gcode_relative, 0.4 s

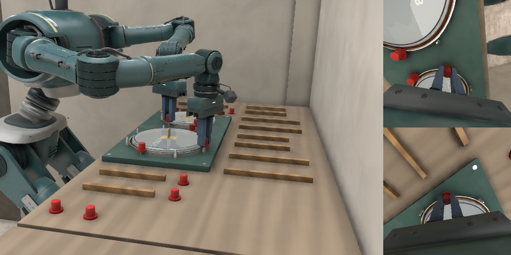R 508 -159 49, 0 -1 -100, -39 -92 1, 16. L 354 61 50, 0 -1 -100, -87 50 -1, 17. Base. Camera 668 -1174 372, -18 95 -27, 98 20 3

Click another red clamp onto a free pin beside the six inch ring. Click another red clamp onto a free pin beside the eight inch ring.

T1 G91 G1 X0.0 Y-0.1 Z-22.7 A0.0 B0.0 C0.0 S0.0
T2 G91 G1 X0.4 Y0.6 Z-21.7 A0.0 B0.0 C0.0 S0.0
